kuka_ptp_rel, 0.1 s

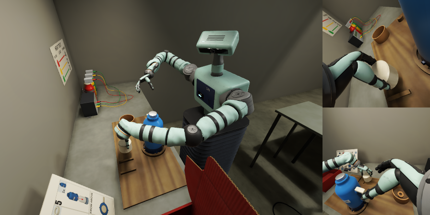R joints 70 96 -51 134 -103 29 -98, 446 -142 310, -1 83 -56, 100 0 -1, 73, tips 12 -4 105, 18 82 105, 4 82 105. L joints 82 32 -61 54 124 -74 -29, 628 53 104, 0 0 -100, -21 98 0, 64, tips 13 0 106, 17 -77 107, 3 -76 105. Torso joints 224. Base. Camera 639 661 707, -29 -79 -54, -94 34 1

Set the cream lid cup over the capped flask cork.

R: PTP_REL {A1 -0.05, A2 -0.07, A3 -0.06, A4 -0.03, A5 -0.10, A6 -0.03, A7 0.04}
L: PTP_REL {A1 2.41, A2 1.52, A3 -1.08, A4 2.70, A5 1.48, A6 -0.63, A7 3.16}
L: GRIP(48.7)
